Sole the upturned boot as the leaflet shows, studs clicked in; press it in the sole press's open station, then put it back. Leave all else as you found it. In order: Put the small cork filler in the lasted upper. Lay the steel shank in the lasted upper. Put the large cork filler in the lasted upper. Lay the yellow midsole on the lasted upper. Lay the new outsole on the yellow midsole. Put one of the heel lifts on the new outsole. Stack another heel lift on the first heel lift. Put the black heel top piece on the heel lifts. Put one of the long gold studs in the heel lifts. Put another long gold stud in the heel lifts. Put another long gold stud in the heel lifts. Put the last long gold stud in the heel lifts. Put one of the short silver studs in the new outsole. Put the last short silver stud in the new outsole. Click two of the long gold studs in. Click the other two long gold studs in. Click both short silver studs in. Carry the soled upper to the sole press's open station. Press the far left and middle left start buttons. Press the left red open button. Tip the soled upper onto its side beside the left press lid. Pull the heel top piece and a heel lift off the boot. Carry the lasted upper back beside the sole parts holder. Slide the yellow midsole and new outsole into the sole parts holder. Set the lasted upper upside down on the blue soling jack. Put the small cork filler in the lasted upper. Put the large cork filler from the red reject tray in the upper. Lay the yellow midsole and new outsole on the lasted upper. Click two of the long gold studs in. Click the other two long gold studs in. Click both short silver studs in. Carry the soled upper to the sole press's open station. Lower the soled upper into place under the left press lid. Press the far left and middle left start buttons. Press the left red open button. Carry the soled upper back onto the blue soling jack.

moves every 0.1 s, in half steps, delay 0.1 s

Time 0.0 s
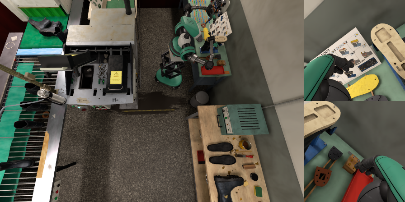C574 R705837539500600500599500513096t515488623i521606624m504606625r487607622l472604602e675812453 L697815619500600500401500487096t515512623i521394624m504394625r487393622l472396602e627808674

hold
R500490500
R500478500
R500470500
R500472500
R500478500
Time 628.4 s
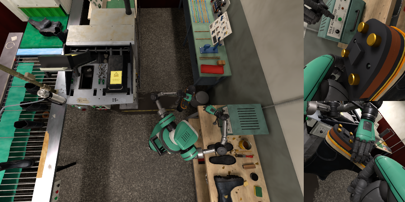C574 R643812316491597524424477561000t521544580i518547624m506544574r490540566l478539559e674810218 L604826351523591535414502550082t517498624i521402625m504401625r488399622l472406607e513836359

L485492483500530500500
L487492484498530499500
L485492483500528500500
L486492481501530498500
L486492481501530498500
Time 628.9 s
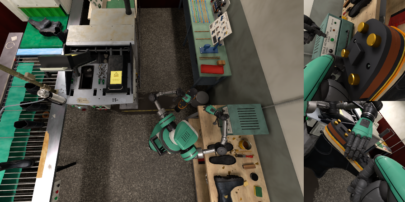C574 R643812317491597524424477561000t521544580i518547624m506544574r490540566l478539559e674810218 L602826347531591528430502571082t517498624i521402625m504401625r488399622l472406607e508834356

L486494481500530500500
L486494481500530500500
L487494484500530500500
L487492484498528499500
L485492483500528500500e509506506
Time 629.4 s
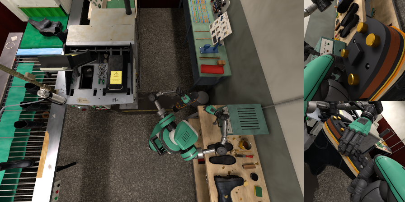C574 R643812316491597524424477561000t521544580i518547624m506544574r490540566l478539559e674810218 L600827343538591519452502587082t517498624i521402625m504401625r488399622l472406607e508834356

L485494483500530500500e519510512
L488492482500530500500t498444486i500530501m500518499e526514515
L488494482500530500500
L489492485500530500500
L487494484500530500500
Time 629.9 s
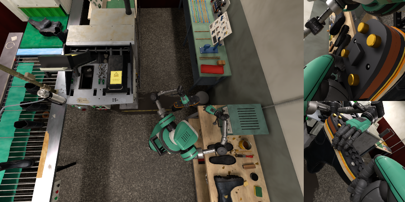C574 R643811316491597524424477561000t521544580i518547624m506544574r490540566l478539559e674810218 L598827339542590508476502597082t516498624i522402625m505401625r488399622l472406607e512836359

L487492484500528500500
L488492482500528500500e522512511
L488492482500530500500e520508510
L489492485500530500500e528512511
L489490485500530500500e536516512
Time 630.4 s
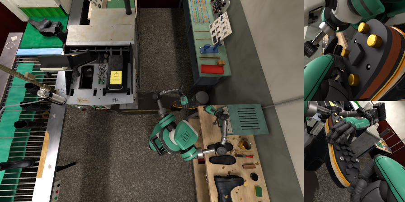C574 R643812316491597524424477561000t521544580i518547624m506544574r490540566l478539559e674811219 L595828335542591497503502600082t516498624i522402625m505401625r488399622l472406607e519840361

L489492485500530500500e532516511
L490494483500530500500e530516510
L491492486500526500500e533514509
L492490488500522500500
hold
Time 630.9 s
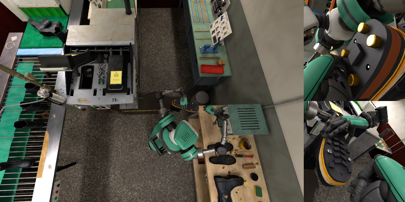C574 R643811316491597524424477561000t521544580i518547624m506544574r490540566l478539559e674810219 L593828332540590486527502596082t516498624i522402625m505401625r488399622l472406607e527843364

hold
Lt501444486
hold
hold
L497490497
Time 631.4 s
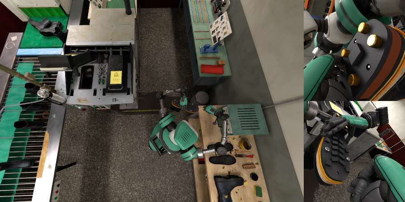C574 R643812316491597524424477561000t521544580i518547624m506544574r490540566l478539559e674810218 L593828332540591485531502595082t516498624i522402625m505401625r488399622l472406607e529844364

L498490495
L498490495
hold
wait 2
B499501500
B498503501
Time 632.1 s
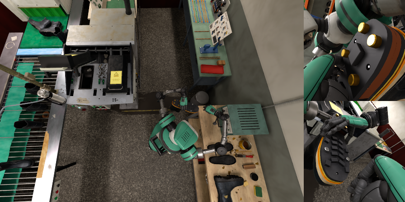C574 R643812316491597524424477561000t521544580i518547624m506544574r490540566l478539559e674810218 L593828331540591485530502595082t516498624i522402625m505401625r488399622l472406607e529844364

B496506502
B494509503
B492512504
B490514505
B488517505
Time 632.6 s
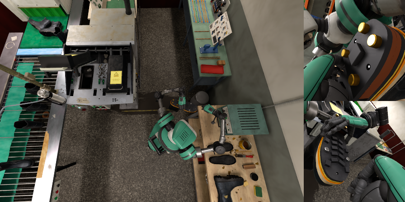C574 R638812319490597524424477561000t521544580i518547624m506544574r490540566l478539559e670810221 L588828333540591485530502596082t516498624i522402625m505401625r488399622l472406607e524844366

B486519506
Lt502444486 B485521507
B483523508
B482526508
B480528509
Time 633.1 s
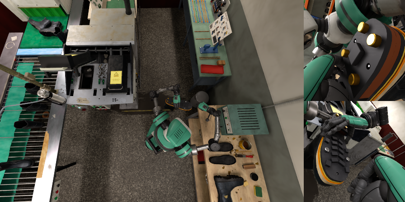C574 R624812325490597524422477559000t521544580i518547624m506544574r490540566l478539559e659810227 L573828338540591486527502596082t518498624i522402625m505401625r488399622l472406607e510844369

B479530510
B477532511
B475534511
B474536512
B473538512
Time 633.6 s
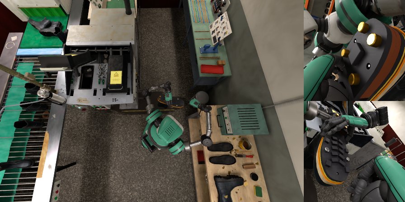C574 R602812334489597524420477556000t521544580i518547624m506544574r490540566l478539559e641810237 L550828345541591488524502597082t518498624i522402625m505401625r488399622l472406607e487844373

B472540513
B470541513
B469542514
B469543514
B468545515
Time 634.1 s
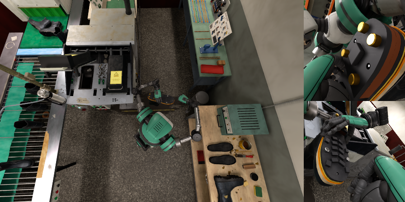C574 R572812344488597523418477552000t521544580i518547624m506544574r490540566l478539559e617810249 L521828352541591490519502598082t518498624i522402625m505401625r488399622l472406607e457844378

B467546515
B466547515
B466547515
B465548516
B465548516
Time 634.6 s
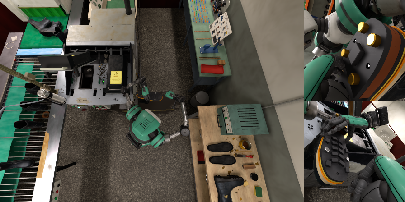C574 R539812354487597522415477547000t521544580i518547624m506544574r490540566l478539559e588810261 L487828360542590492514502599082t518498624i522402625m505401625r488399622l472406607e421844381

Lt499444486 B464549516
L497490497 B464549516
B464550516
B465549516
B464549516
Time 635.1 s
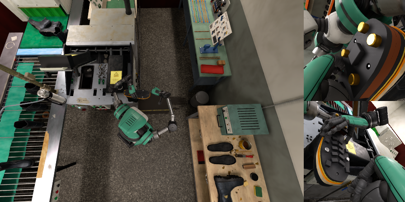C574 R502811362485597522412477542000t521544580i518547624m506544574r490540566l478539559e557810272 L450828365542591495508502600082t518498624i522402625m505401625r488399622l472406607e384844382

B464549517
B465549516
B466548516
B466547515
B466546515
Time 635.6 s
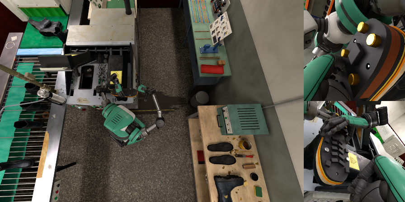C574 R466811368484597521410477537000t521544580i518547624m506544574r490540566l478539559e526810282 L413828368542590497502502600082t518498624i522402625m505401625r488399622l472406607e346844382

B467545515
B468544515
B469543514
B470542513
B471541513
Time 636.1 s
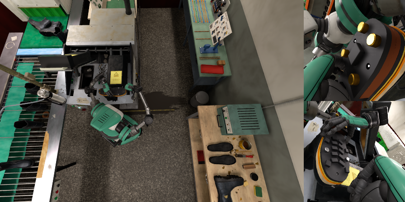C574 R432811372483597520408477533000t521544580i518547624m506544574r490540566l478539559e496810289 L380828369543590499497502600082t518498624i522402625m505401625r488399622l472406607e312844379

B472539513
B473537512
B475535512
B476533511
B478531510
